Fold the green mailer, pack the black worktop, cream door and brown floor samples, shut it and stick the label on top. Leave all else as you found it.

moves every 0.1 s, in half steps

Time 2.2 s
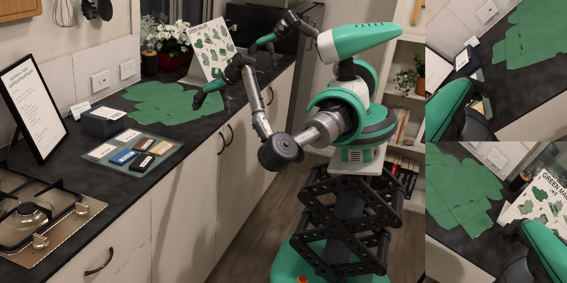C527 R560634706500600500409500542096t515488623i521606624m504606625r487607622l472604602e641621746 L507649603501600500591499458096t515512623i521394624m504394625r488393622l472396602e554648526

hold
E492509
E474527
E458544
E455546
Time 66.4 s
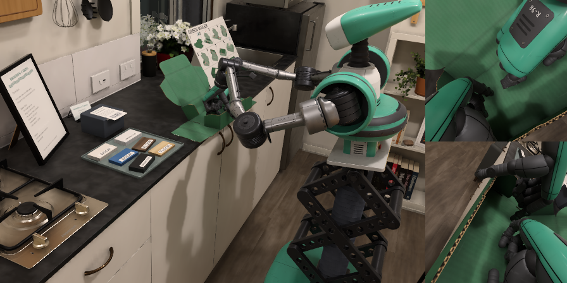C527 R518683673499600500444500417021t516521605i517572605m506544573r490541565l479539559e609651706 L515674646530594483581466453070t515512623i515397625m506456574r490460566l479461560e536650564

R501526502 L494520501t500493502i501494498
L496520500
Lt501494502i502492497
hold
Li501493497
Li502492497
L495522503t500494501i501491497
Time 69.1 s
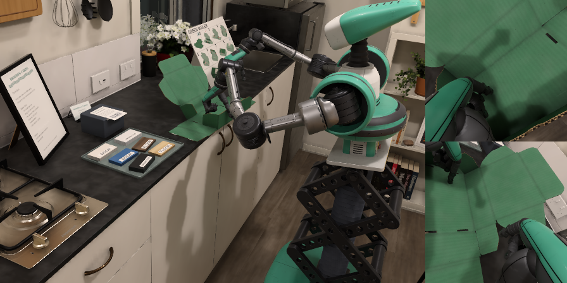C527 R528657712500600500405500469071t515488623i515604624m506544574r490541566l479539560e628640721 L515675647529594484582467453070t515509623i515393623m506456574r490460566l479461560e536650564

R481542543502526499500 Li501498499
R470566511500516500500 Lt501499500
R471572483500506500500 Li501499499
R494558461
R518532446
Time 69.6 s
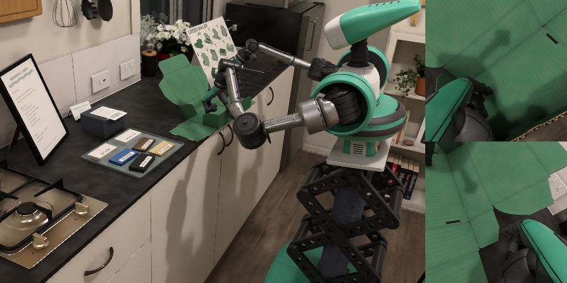C527 R525670715500600500401500484072t515488623i512606623m506544574r490541566l479539560e628645720 L514675647528595485582468453068t516508623i515394623m506456574r490460566l479461560e536650564

R536518442
R542518437
R532512430i506497502 Li505496499
R520508423i507495503
R499512418i508494503 Li508497500
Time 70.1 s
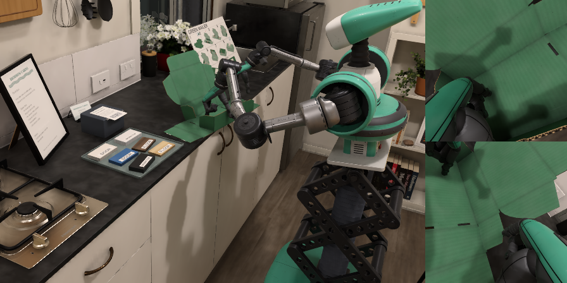C527 R533667703494600501401495488074t515488623i510610621m506544574r490541566l479539560e637646722 L515675646528595484583468454069t514509623i510394623m506456574r490460566l479461560e536650563

R482524419i509493504e458506487 Li509497500
R466540427i509495503 L498522505i510498501
R455516458i500503499 Lt502499500
R458520474i497504498 Lt500499500i508498500
R462522486
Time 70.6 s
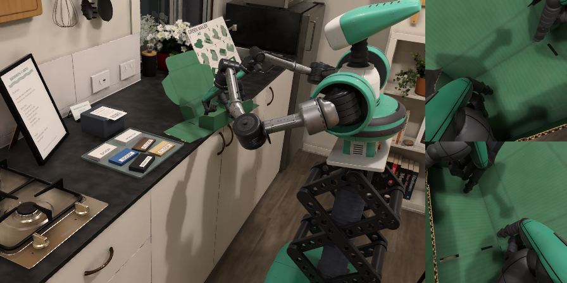C527 R526672687500600500401500484070t515488623i517603625m506544574r490541566l479539560e626648717 L514674646528595485583468454069t517509623i515393623m506456574r490460566l479461560e536650563

R473518495 L503522501
R487508500500500500500 Li508499501
L504522503t499499501
L504522503496502491500
Li507500500
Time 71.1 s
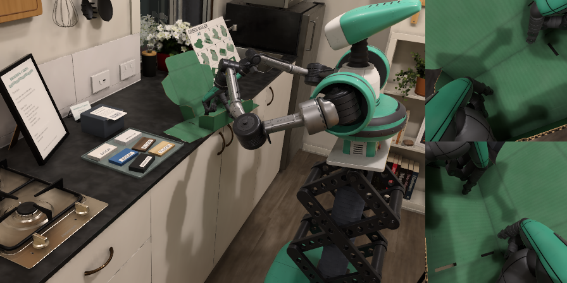C527 R523674686500600500401500484070t515488623i515601625m506544574r490541566l479539560e623649716 L514675646528595485583468454070t516510623i515394623m506456574r490460566l479461560e536650563

Lt498498500
R497504504 Li507500501
R495506507 Lt499496501
Lt499498501
hold
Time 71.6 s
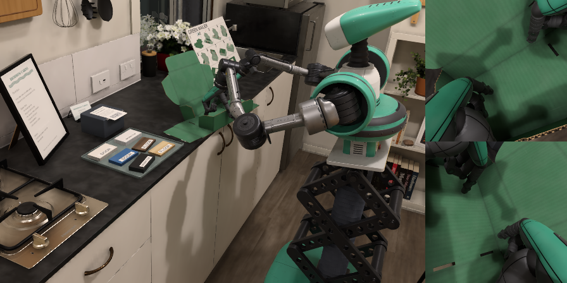C527 R523674687500600500401500484070t515488623i515601625m506544574r490541566l479539560e623649716 L514674646528595485583468455070t515510623i515393623m506456574r490460566l479461560e536650563

Lt499498500i507501501
hold
Li507502501
R497502504 Lt500497501
R512488501
R527470500
R529446505 Li506502502
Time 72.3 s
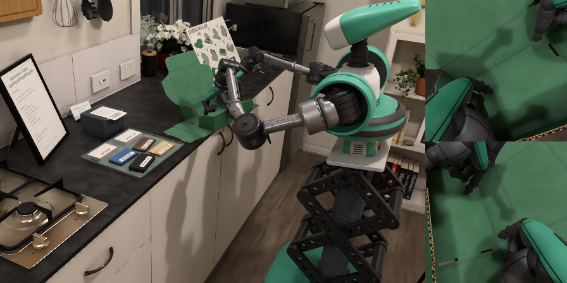C527 R527670687500600500401500484070t515488623i515601625m506544574r490541566l479539560e625648717 L514674646528595485583468455070t515510623i515393623m506456574r490460566l479461560e536650563

R526428512499498498500
R535430516499488498500 Li506503502
R553446516499476498500
R567472518499468498500 Lt500497501
R571492518499464498500
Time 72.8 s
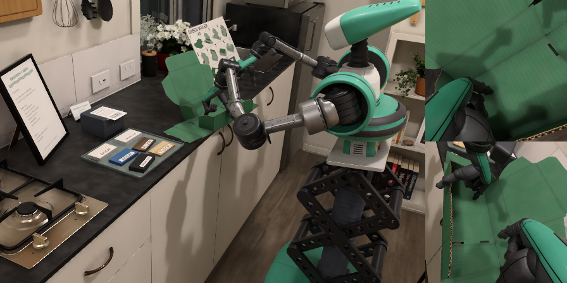C527 R538656689499600501405500470070t515488623i515601625m506544574r490541566l479539560e633643722 L514674646528595485583468454070t515510623i515393623m506456574r490460566l479461560e536650563

R571504516499462498500 Li506504502
R572506515497460499500 Lt500498500
R576508514496460497500
R580514512498462496500
R579532501499472498500e583474506
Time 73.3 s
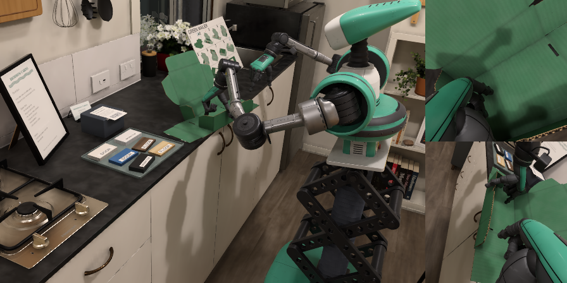C527 R558657692499600501420500440070t515488623i515601625m506544574r490541566l479539560e651640725 L514675646528595485583468455069t515509623i515394624m506456574r490460566l479461560e536650563

R572548491497484499500e590466502
R542562495
R506566504
R470558517 Lt501499500
R450542525 Li506504502
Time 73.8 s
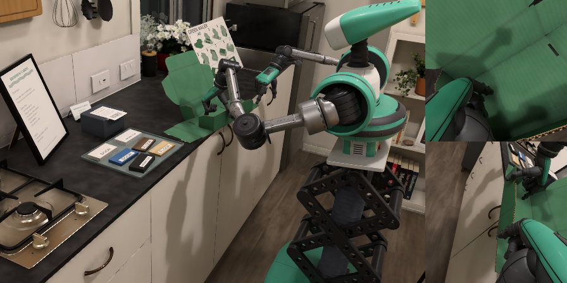C527 R565672693499600500425500434070t515488623i515602625m506544574r490541566l479539560e662638725 L514675646528595485583468455069t516509623i515394624m506456574r490460566l479461560e536650563

R438528528
R435518526 Li505504502
R434512511
R435510494502500499500
R441508476 Lt499499501
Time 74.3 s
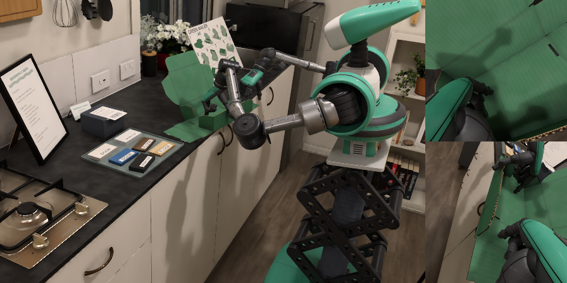C527 R549675695500600500425500434070t515488623i515602625m506544574r490541566l479539560e646647722 L514675646528595485583468454069t516509623i515394624m506456574r490460566l479461560e536650563

R451508460
R468506449
R483506444
R499504449
R508504458
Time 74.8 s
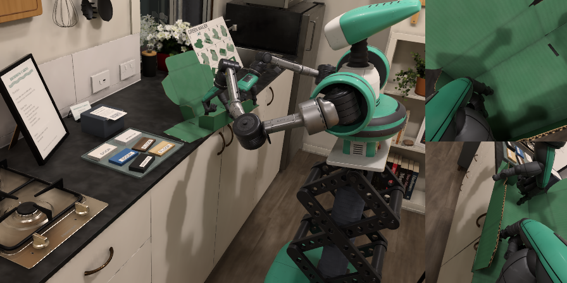C527 R544676681500600500425500434070t515488623i515602625m506544574r490541566l479539560e637651720 L514675646528595485583468454071t515511623i515394624m506456574r490460566l479461560e536650563

R508504476
hold
Lt500497500
hold
Li505505502
R495498507 Lt500498501
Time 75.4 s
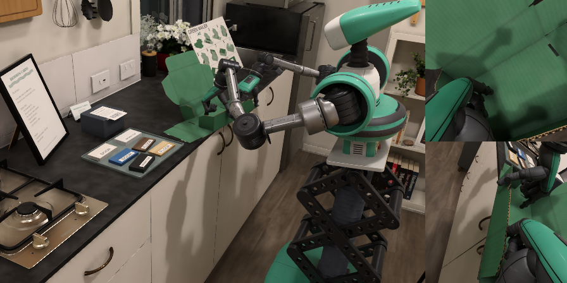C527 R545677679500600500425500434070t515488623i515602625m506544574r490541566l479539560e637651719 L514674646528595485583468454069t515509623i515394624m506456574r490460566l479461560e536650563

R487484518
R479466526
R485444528
R491430527498498501500e484470508 L504522503t501496501
R490426529491496504500e487472506 Lt501497500
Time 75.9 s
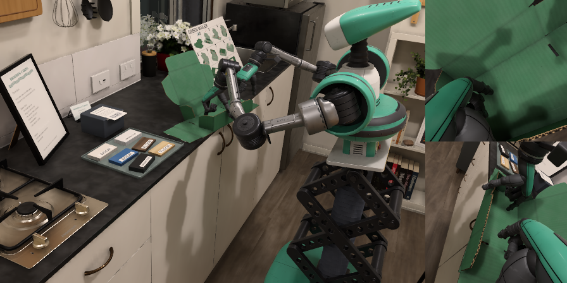C527 R542663685499600499425499434070t515488623i515602625m506544574r490541566l479539560e634647720 L514674646528595485583468454071t515511623i515394623m506456574r490460566l479461560e536650563

R482434531484492508500e488482504 Li505506502
R476456528477490512500 Lt500497501
R473478527471488514500 Lt500499500
R470488526470486515500
R471488523471486514500
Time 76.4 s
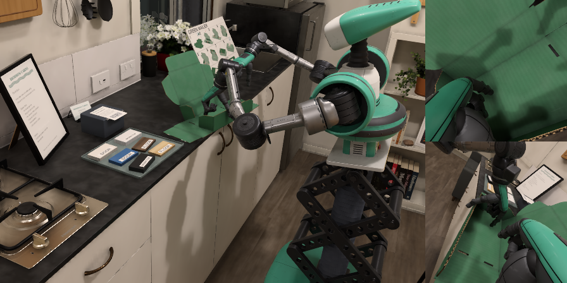C527 R537654690490597479433477429070t515488623i515602625m506544574r490541566l479539560e631647720 L514674646528595485583469454070t515510622i515394623m506456574r490460566l479461560e536650563

R474488520475490512500
R481492516480492510500
R489498510489496505500
hold
Li505507502
Li505508503
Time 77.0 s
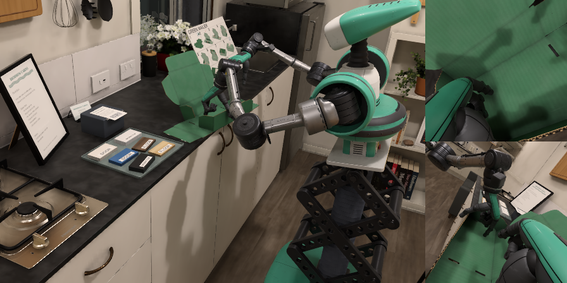C527 R533652693484592465439463430070t515488623i515602625m506544574r490541566l479539560e627649718 L514674646528595485583469454069t516509622i515394623m506456574r490460566l479461560e536650563

Li505510503
Rt513504501i501506498m500500505r500499501 Li505511504
Rt544534499i504523489m499508528r499499515l500501503 Li505512504
R497502504t559566483i508532481m497548551r497519544l497506526 Li505513504
Rt544589463i510536474m498593534r492569550l488538544 Li505513504
Rt499588453i508522481m499596503r493601518l478572528 Li505513503
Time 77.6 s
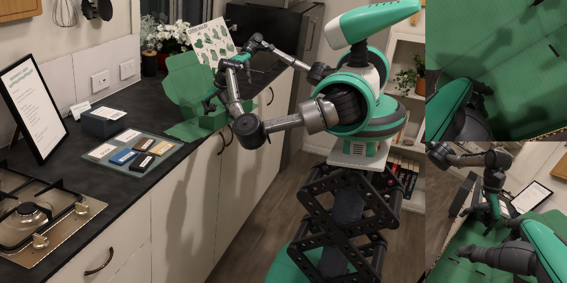C527 R533652693484592465439463430051t569530617i521625614m505566618r489545597l482542576e627649718 L514674646528595485583469454069t516509622i515395624m506456574r490460566l479461560e536650563

Ri504510490r495581492l481574502
Ri501504496l495547485
Ri501504495m501510490r500510491l501514490
Rt500500499i500503496m500503497r501503497l503505495 Lt499498501
Rt523488496i498489510m500488510r503488509l505497504
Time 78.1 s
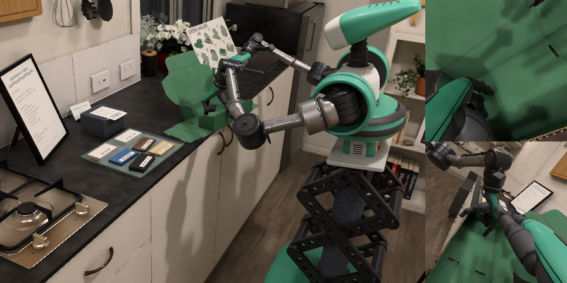C527 R533652693484592465439463430028t557603575i526641601m504651604r483640602l460618590e627649718 L514674646527595485583469454068t515510622i516397624m506456574r490460566l479461560e536650563

Rt528485495i497491509m499488511r503488510l504497504 Li504512503
Rt529482494i497490508m500488510r503488509 Lt500497501
Rt526479492i498490507m500487509r502487508l501497503
Rt522478492i498490507m500487508r501487507
Rt518479492i499489506m500489506r501487506 Li503511503
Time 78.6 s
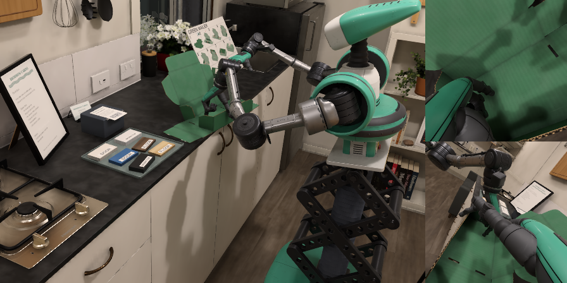C527 R533652693484592465439463430034t597577566i522621617m504630621r487620616l464614595e627649718 L514674646528595485583469454069t515511623i517397624m506456574r490460566l479461560e536650563

Rt516477491i499490505m500494503r501487505 Lt501497500
Rt514475490i500492504m500495501r501489503 Lt501497501i502511503
Rt513473488i500494503m500496501
Rt510472487i500494503m500496501r500497501 Lt501498501
Rt507472486i499494503m500495501
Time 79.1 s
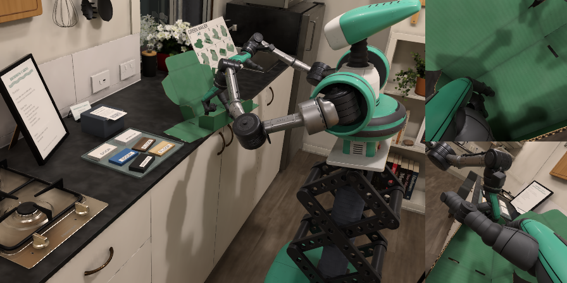C527 R533652693484592465439463430061t619540551i522609623m504621624r488605621l464614595e627649718 L514674646528595485583469454070t515512622i516398625m506456574r490460566l479461560e536650563

Rt504471486 Li502510502
Rt501471486m500496500
Rt499478489m500496500
Rm500496500
Ri500499500m500496500
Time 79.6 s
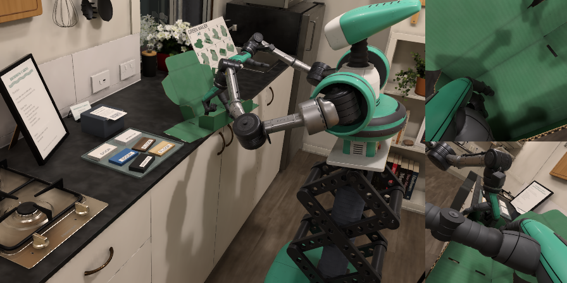C527 R533652693484592465439463430091t623503533i521605624m504615625r488605622l464614595e627649718 L514674646528595485583469453069t515511623i516397624m506456574r490460566l479461560e536650563

Rt499498501m500496500 Li502512503
Rt493491525i499500500m500484501r500495501 Lt502497500
Rt475483555i497501500m500458492r500472498l501485509
Rt448482571i496502499m501441470r501441476l507450509
Rt420491564i496501500m502450453r502442451l513429484
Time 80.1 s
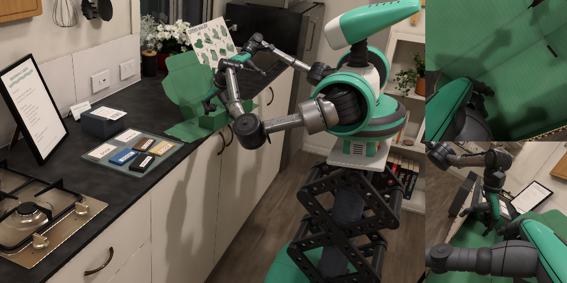C527 R533652693484592465439463430086t599487585i518606624m504570617r485574619l466595605e627649718 L514674646528595485583469453067t516509622i516398625m506456574r490460566l479461560e536650563

Rt422500539i497500500r505468451l512443458 Li502511502
Rr503491471l512475457 Li501511502
Rm500498493r500499488l505498477
Rt488503501m500499495r500500494l501501493 Lt501499500
Rm500500496l500501497
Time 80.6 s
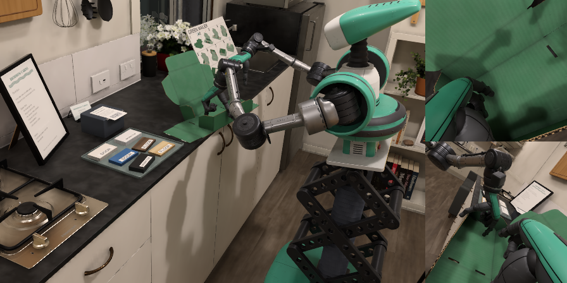C527 R533652693484592465439463430072t522487623i515604624m506544577r490540569l479539562e627649718 L514674647528595485583469453067t516509622i515398624m506456574r490460566l479461560e536650563

R496502506501504497500
R497504517504514496500t498500500
R499506525509524491500
R500508531510530488500
R500508536512534488500
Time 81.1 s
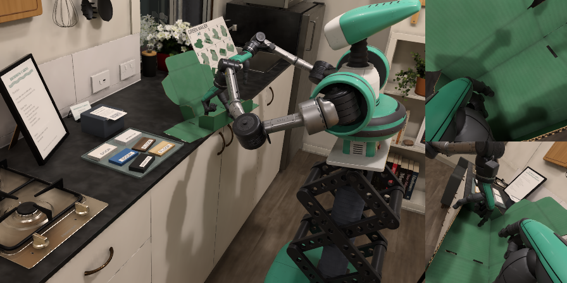C527 R533653697485595472427470438071t515488623i515604624m506544574r490541566l478539560e631647719 L514674647528595485583469453067t515509622i515398625m506456574r490460566l479461560e536650563

R499510538512534488500
R500510536512534488500
R500510536512534488500 Li502510503
R498508537513536487500
R498508537513536487500
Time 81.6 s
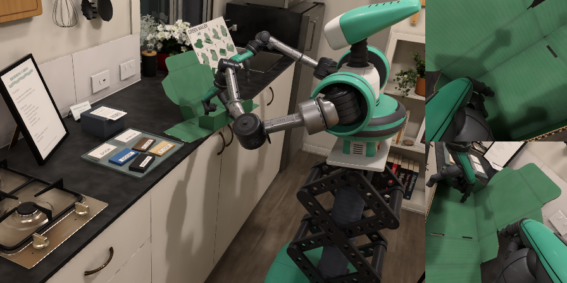C527 R534655707490599486409485462071t515488623i515604624m506544574r490541566l478539560e636644722 L514674647528595485582469453067t515509622i515399625m506456574r490460566l479461560e536650563

R498508537512534488500
R498510537512534488500
R494518537512532488500
R485532532512528488500
R475548521509522491500 Li502509502
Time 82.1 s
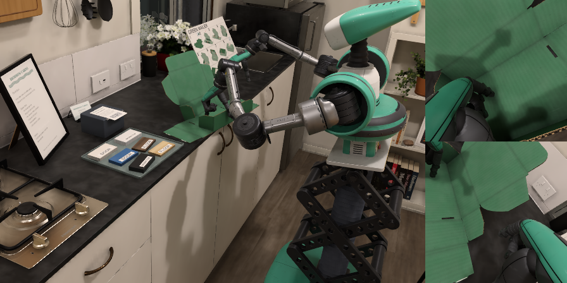C527 R533659717499600498401498489071t515488623i515604624m506544574r490541566l478539560e635641723 L514674647528595485583469453067t515509622i515399625m506456574r490460566l479461560e536650563

R467560510 Lt502499501
R468558494
R473544473
R484530459e493508495
R496520451
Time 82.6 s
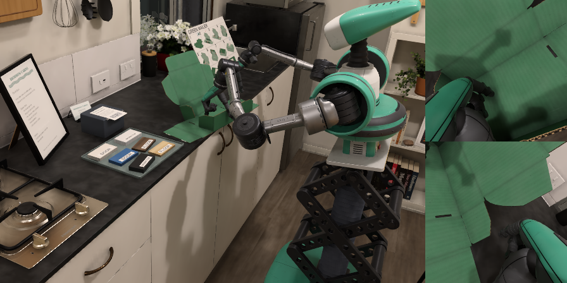C527 R527671714500600500400500494071t515488623i515604624m506544574r490541566l478539560e631645720 L514674647528595485582469453068t516511622i515398625m506456574r490460566l479461560e536650563

R510512453 Lt502498500
R525510456
R534506456 Li502511503
R539502452
R531498449i501502500 Lt502499500
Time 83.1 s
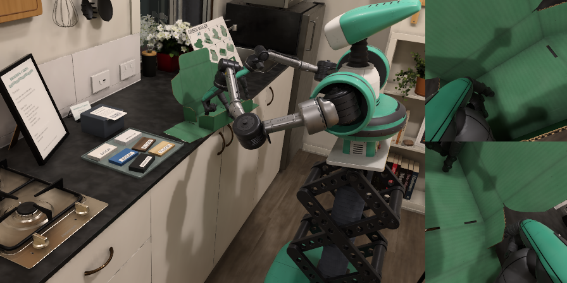C527 R534673701500600500400500494071t515488623i514604624m506544574r490541566l478539560e636647721 L514674647528595485582468453067t516509622i515399625m506456574r490460566l479461560e536650563

R517492445499500498500
R498492443 Li502509502
R481496443i501501500
R467502447500500500500
R457510459 Li503508502
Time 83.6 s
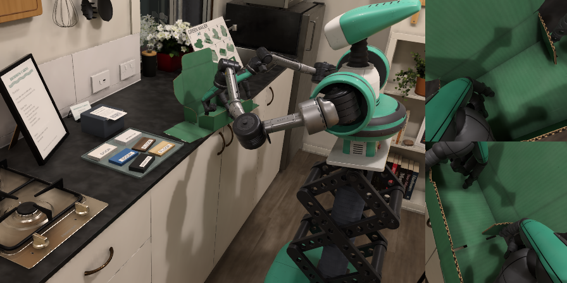C527 R533672686500600500400500495072t515488623i515605624m506544574r490541566l478539560e631648719 L514674647528595485583468453067t517509622i515399625m506456574r490460566l479461560e536650563

R453516472i502501500
R453520486
R464516495
R480508501 Li502509502
hold
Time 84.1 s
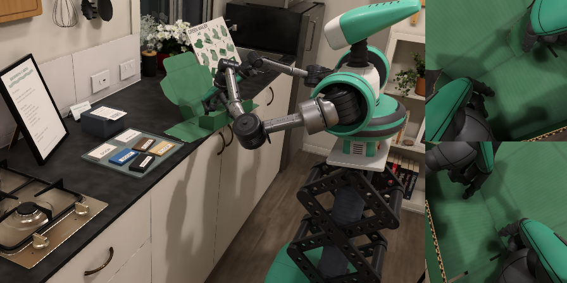C527 R524675682500600500400500495072t515488623i516605624m506544574r490541566l478539560e622650714 L514674646528595485583469453067t517509622i516399625m506456574r490460566l479461560e536650563

Ri499502499
hold
Li502510502
Ri499502499
R503498501
